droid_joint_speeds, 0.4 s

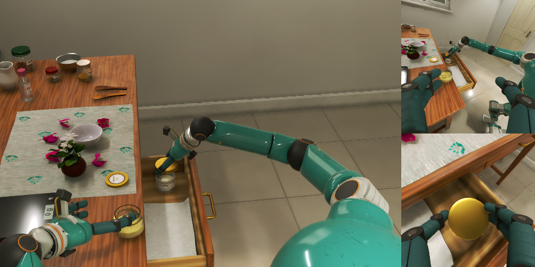R joints 88 61 -36 81 -127 70 -68, 757 -295 103, 61 3 -79, 16 -98 9, 66, tips 0 -43 146, 12 37 146, -12 43 147. L joints 112 110 -58 109 -14 58 -140, 480 197 392, 16 -92 -36, -96 -23 17, 100, tips 0 60 146, 12 -57 147, -12 -57 147. Torso joints 246. Camera -169 711 1118, 51 -66 -55, -79 -61 -1

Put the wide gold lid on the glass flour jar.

[0.26, 0.17, 0.09, 0.34, 0.24, 0.45, 0.06, 0.59, 0.000, 0.004, 0.000, 0.000, -0.004, 0.002, 0.000, 0.000, 0.000, 0.31, -0.29, 0.20, -0.05, -0.92, 0.19, 1.42, 0.32, 0.000, -0.007, 0.000, 0.000, 0.012, 0.000, 0.000, 0.012, 0.000, 0.000]
